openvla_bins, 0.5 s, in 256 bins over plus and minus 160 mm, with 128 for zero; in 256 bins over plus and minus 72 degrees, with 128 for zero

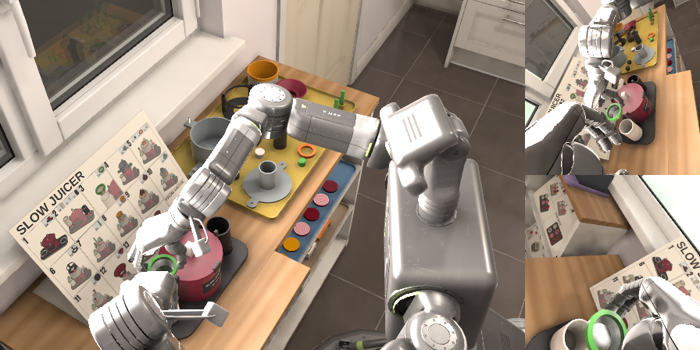R -202 184 1136, 0 67 74, -99 11 -10, 52, tips 15 12 124, 24 79 125, 6 79 125, -10 43 56, -22 42 51. L -150 227 882, 0 67 74, 7 74 -67, 30, tips 15 -25 124, 24 -69 125, 6 -69 125, -10 -40 66, -21 -39 60. Base. Camera 1957, 0 -68 -74

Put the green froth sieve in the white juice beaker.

122 162 160 128 129 129 100 128 128 128 128 128 128 128 128 128 128 128 128 128 128 128 128 127 128 128 128 128 79 128 128 128 128 128 128 128 128 128 128 128 128 128 128 128 128 128 128
